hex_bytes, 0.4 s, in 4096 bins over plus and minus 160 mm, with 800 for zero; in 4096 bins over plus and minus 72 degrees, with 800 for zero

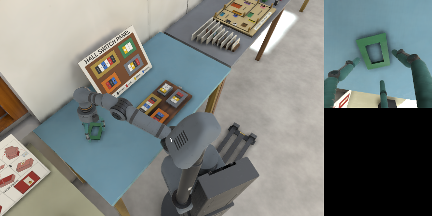R -396 1239 677, -1 98 -20, 91 10 41, 111. Base. Camera 2219, 1 82 57, 100 -1 0

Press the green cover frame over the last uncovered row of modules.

828806871800800800228800800800
